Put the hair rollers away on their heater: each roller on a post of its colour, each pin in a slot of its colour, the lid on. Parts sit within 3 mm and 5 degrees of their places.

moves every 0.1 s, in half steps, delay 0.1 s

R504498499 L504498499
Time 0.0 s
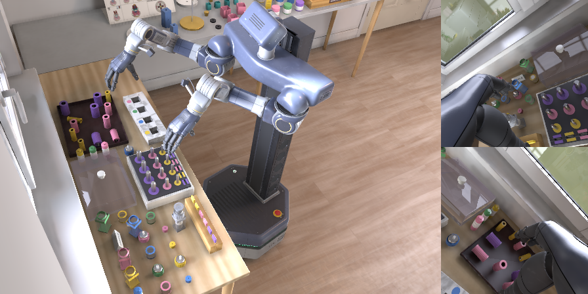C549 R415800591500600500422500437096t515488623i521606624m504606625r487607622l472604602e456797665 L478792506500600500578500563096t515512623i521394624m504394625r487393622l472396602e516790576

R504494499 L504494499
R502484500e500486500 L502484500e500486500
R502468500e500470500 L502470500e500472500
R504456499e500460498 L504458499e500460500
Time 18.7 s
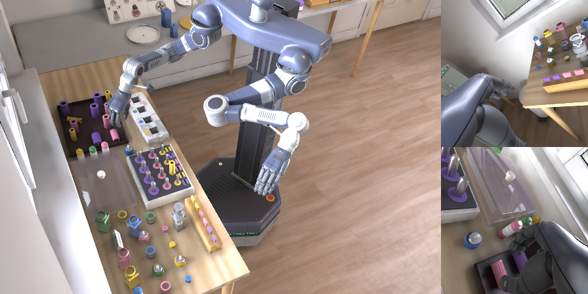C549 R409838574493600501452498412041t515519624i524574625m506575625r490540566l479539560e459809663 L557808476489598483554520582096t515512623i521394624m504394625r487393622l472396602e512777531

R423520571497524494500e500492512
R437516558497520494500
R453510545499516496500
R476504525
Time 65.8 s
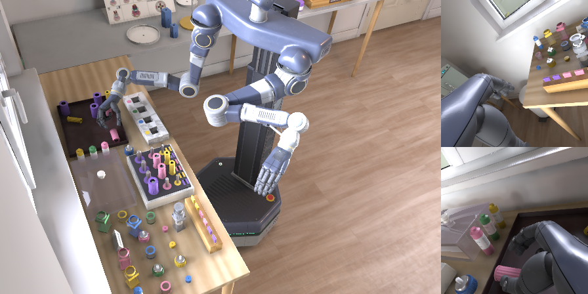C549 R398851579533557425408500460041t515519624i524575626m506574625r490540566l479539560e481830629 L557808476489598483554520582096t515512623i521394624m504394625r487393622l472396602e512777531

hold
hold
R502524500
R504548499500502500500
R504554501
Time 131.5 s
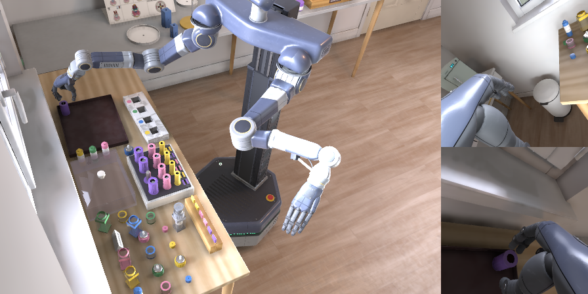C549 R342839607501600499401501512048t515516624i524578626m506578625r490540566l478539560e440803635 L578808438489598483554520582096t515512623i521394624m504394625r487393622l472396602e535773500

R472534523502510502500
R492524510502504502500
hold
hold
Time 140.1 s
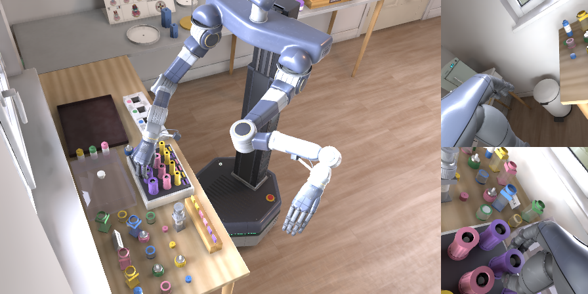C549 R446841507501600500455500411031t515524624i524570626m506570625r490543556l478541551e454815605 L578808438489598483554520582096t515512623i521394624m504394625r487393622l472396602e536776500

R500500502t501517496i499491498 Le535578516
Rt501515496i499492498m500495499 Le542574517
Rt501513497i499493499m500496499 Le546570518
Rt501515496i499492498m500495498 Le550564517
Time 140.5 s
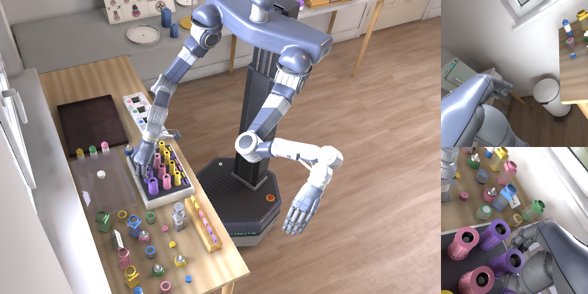C549 R446841507501600500455500411031t515524624i524570625m506570625r490543556l478541551e454815605 L578808438489598484554520582096t515512623i521394624m504394625r487393622l472396602e543793503

Rt501513497i499493499m500496499 Le552556519
Rt501514497m500495499 Le554550519
Rt501513497m500496499 L500498502e556546518
Rt501514497i499492498m500495499 Le558542518
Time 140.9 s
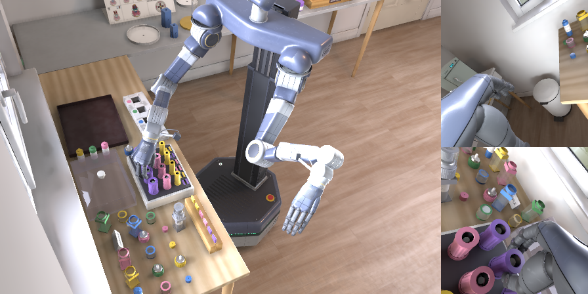C549 R446841507500600500455500411031t515524624i524570626m506570625r490543556l478541551e455815605 L578808438489598484554520582096t515512623i521394624m504394625r487393622l472396602e555806507

Rt501516496i498491498m500494498 Le560536518
Rt501518496i498490498m500493498 Le558530518
Rt502519495 Le558524518
Le558520518
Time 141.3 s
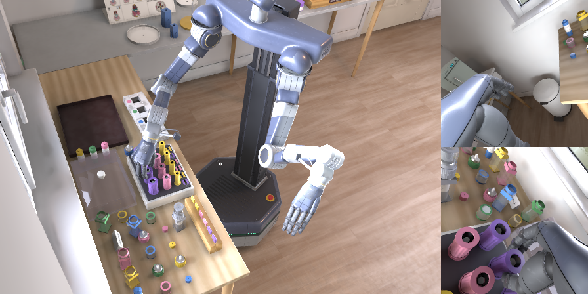C549 R447841507501600500455500411031t515524624i523570626m507570625r490543556l478541551e454815605 L578808438489598484554520582096t515512623i521394624m504394625r487393622l472396602e568814511

Rt501513497i499493498m500496499 Le552516515
hold
Rt501515496i499492498m500495498
Rt501513497
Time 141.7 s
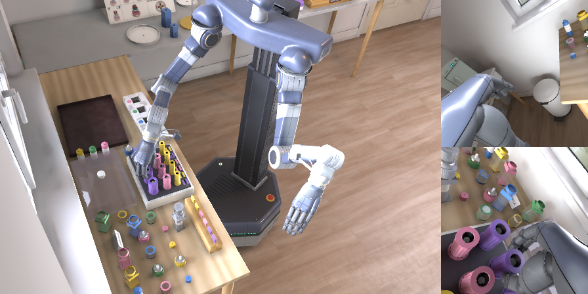C549 R447841507500600500455500411031t515524624i523570625m507570625r490543556l478541551e454815605 L578808438489598483554520582096t515512623i521394624m504394625r487393622l472396602e578817514

Rt501514497
Rt501516496i499491498
Rm499494499
Li498500500m500512501r500507501l500501501
Li496500500m500543488r500533498l502518507
Li495500500m501558464r502561474l505549500
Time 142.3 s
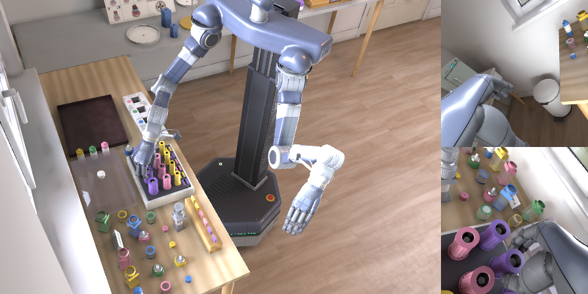C549 R447841507500600500455500411031t514524624i524570625m506570625r490543556l478541551e454815605 L578808438489598483554520582096t515512623i520394624m504401626r488398622l472397603e577817514

Lm502544455r502555453l507563474
Li498500500m502520465r504531452l505543454
Lm501505485r502506471
Lm500502493r500501488l501501482
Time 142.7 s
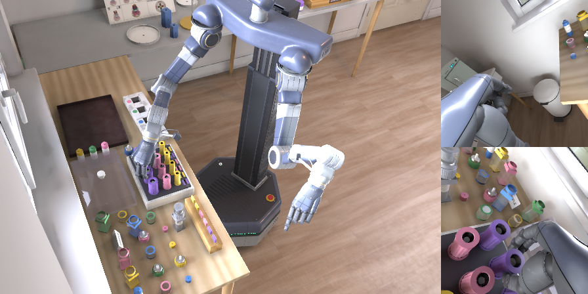C549 R447841507500600500455500411031t514524624i524570625m506570625r490543556l478541551e454815605 L578808438489598483554520582072t515512623i516395624m506456580r490460574l478462572e577817514

Lm500500495r500500495l501500493
Rt501509498i500495499m500497499 L489502508500502500500t500493501i500507501r500500497
Rt500501500i500499500m500499500 L467508520500504498500t500488501i500511501l500499497
R498488502t500499500i500501500m500501500e489490498 L449512532497508494500t500487501i500512501
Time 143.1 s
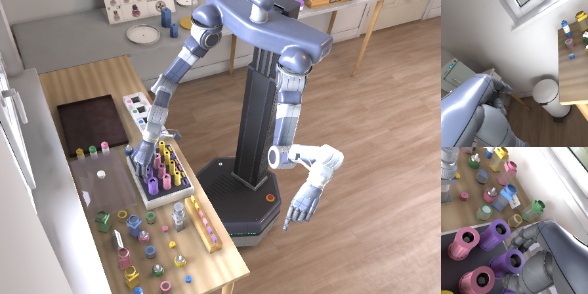C549 R447841507500600500455500411032t514524624i524570625m506570625r490543556l478541551e454815605 L576809439489598484555520581066t515508624i515399625m506456574r490460566l479461560e577817514

R499462504t500498500i500503500m500503500 L439514535497508494500t500487500i500513500
R497438517498502500500t500497500i500504500m500504500 L438514538497508494500t500487500i500514500
R493428542494504503500 L438514538497510494500t500487500i500513500
R490436567493506505500i500502500m500503500r500498502l500499502 L438514538497510496500t500487500i500513500
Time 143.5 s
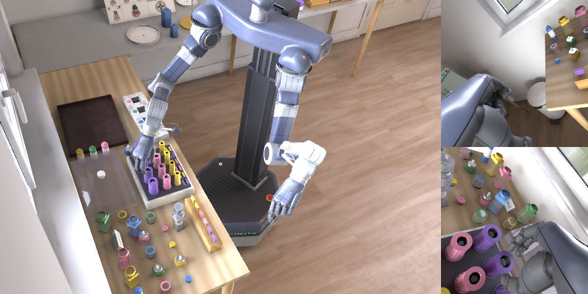C549 R446832509500600499454499411038t514521624i524574626m506573625r490543556l478541551e452812605 L563812446492598482561519577040t515492624i516417625m506456574r490460566l479461560e574822522

R485456588491508508500t501498500r500499504l500499503 L438516538497510496500t500489500i500512500
R481472599489510508500r500497504l501497504e530538576 L438516538499508494500t500491500i500512500
R480480603487510508500r500499506l501499505e545540579 L436514538497508494500t500492500i500510500
R482480603489510508500r500499503e562540574 L436514538497510494500t500491500i500504500
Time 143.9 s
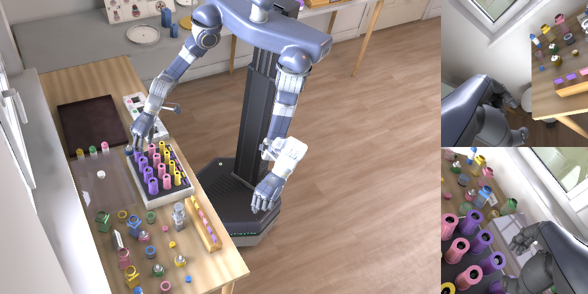C549 R442823528494599491449489415042t515519624i524575626m506575625r490541560l478539554e455818617 L549816454495598481567518572020t515479624i516431625m506456574r490460566l479461560e571826531

R484480601489510508500r500500502l501500503e579538565 L437516536497510494500t500500499i500502500
R482480601489510508500r500500502l500500502 L439518535499508496500t501491498i501511497m500500499r500500499l500500499
R482482601489510508500 L439518535499508496500t500499500i500501500m500500501r499500500l501500500
R484482601489510508500r500500502l500500502 L439516535497510494500t501488498i501509497m500500499r500500499l500500499
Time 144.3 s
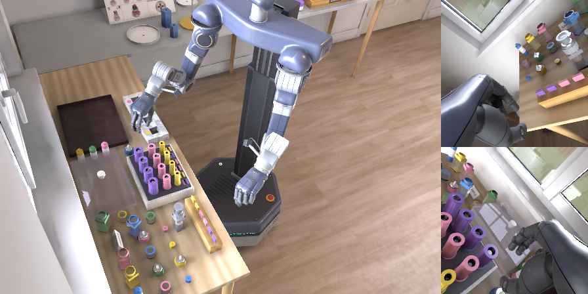C549 R438818550487598483443478420042t515518624i524575626m506575625r490540564l478539558e473827632 L535820462497598480572516568008t516471623i516440624m506456573r490460565l478461559e571828538

R484480601490510510500r500500502 L437516536497510494500t499502501i499496501m500500501r500500501l500500501
R482480601490510510500 L437516536497508496500t500497499i500503499r501500500l500501500
R482482601489510508500 L440516537497508496500t501489497i502511497m500500498r500500498l501500498
R482482601489510508500 L439516535497510494500t500498500i500499500m500501500r499500500l501500500
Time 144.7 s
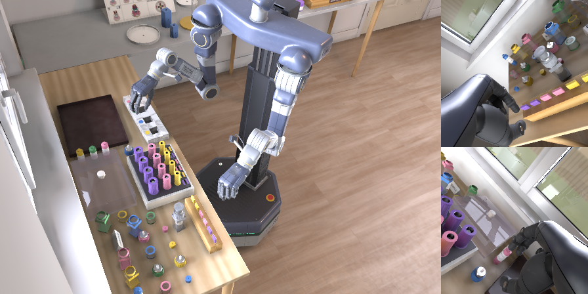C549 R433814571479595475439468427042t515518624i524575626m506575625r490540566l478539560e502831627 L522823469500597478577514562004t516468623i516441624m506456574r490460566l479461560e571829543

R482482601490510510500 L437516536497510494500t499505502i498493502m500500501r500500501l500500501
R484484592491510508500e505500483 L438516538497510494500
R489488573493508505500e490502502 L438516538499508494500r500500501
R492490548494504503500e489502506 L437516536497508496500
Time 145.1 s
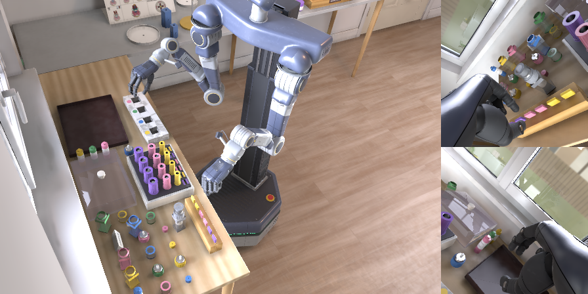C549 R429810591471591470437458435042t515518624i524575626m506575625r490540566l478539560e510830618 L508827477503597476582512556008t515469624i515437625m506456575r490460566l479461560e570830545

R496496521 L439518535497510496500i500499500
L445526532497508496500
L452540527497506496500
R502498502 L467552522500506498500
